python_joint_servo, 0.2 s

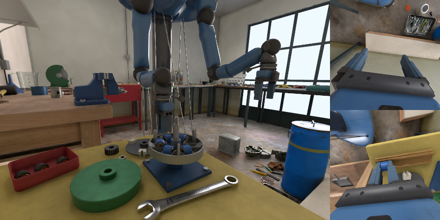R joints 5 -13 107 0 -94 82, 352 -240 30, 0 -1 -100, 100 6 0, 19. L joints 3 12 104 0 -115 -3, 493 237 163, 0 0 -100, 0 100 0, 94. Torso joints 834. Base. Camera 906 -532 248, -86 47 -20, 48 88 1
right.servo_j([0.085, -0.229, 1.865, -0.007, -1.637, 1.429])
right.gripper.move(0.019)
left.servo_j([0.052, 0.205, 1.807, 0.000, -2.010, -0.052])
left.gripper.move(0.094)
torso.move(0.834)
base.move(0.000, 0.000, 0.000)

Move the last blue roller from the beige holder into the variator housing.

right.servo_j([0.085, -0.229, 1.880, -0.007, -1.651, 1.429])
right.gripper.move(0.000)
